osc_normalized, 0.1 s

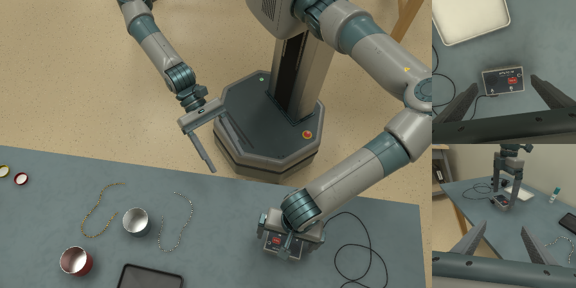R 509 399 122, -4 88 -47, 100 4 0, 82. L 485 657 57, 0 0 -100, 67 -74 0, 124. Camera 751 792 1089, -22 -41 -88, -86 51 -2

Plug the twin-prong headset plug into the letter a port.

[0.000, 0.000, 0.000, 0.000, 0.000, 0.000, -0.28, -0.001, -0.002, 0.106, 0.000, 0.000, 0.000, -0.94]
